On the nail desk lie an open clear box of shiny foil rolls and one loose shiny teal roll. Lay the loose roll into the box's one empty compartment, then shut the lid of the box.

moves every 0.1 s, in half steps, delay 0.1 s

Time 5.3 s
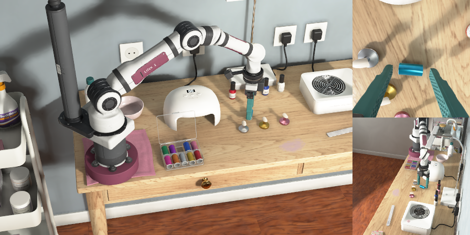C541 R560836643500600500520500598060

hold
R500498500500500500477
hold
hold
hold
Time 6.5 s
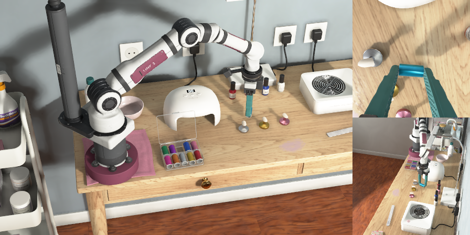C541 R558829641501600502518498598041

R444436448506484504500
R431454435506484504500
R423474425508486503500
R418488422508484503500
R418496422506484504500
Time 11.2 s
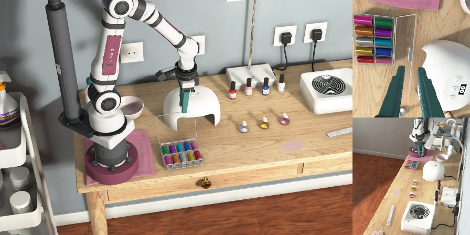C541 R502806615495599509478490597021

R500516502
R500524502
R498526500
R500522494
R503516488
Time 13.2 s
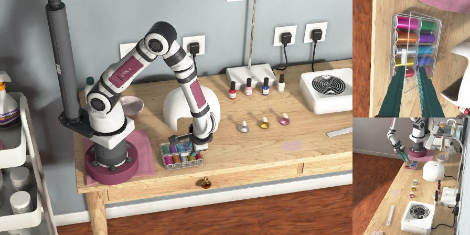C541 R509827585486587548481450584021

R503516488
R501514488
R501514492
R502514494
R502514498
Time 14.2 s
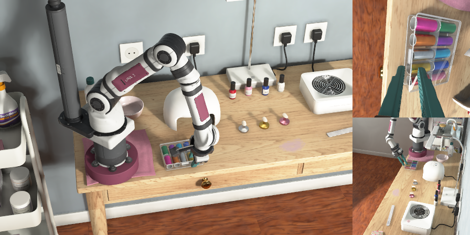C541 R509834582486587548481450585021

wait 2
R502484496496500498500
R501464492490500497540
R503436486482500497540
R505414482478500496540
R505402480476500496540
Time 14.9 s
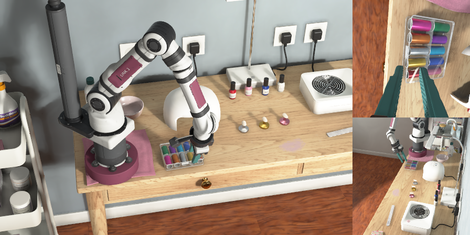C541 R510821580489592538480461590041

R503404484478500496539
R503422486482500497500
R501446490486500499500
R502472494
hold
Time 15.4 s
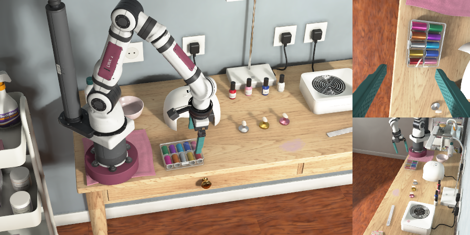C541 R511804576492597523479476595080

R500500500
hold
hold
hold
hold
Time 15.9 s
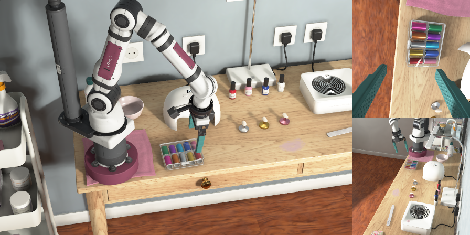C541 R511804576491597524479475595080

hold
hold
hold
hold
hold
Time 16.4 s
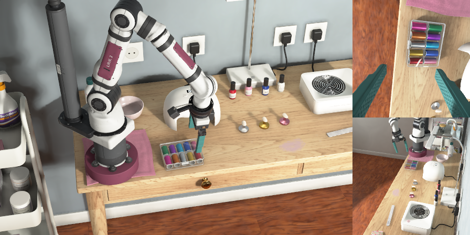C541 R511804576491597524479475595080

done
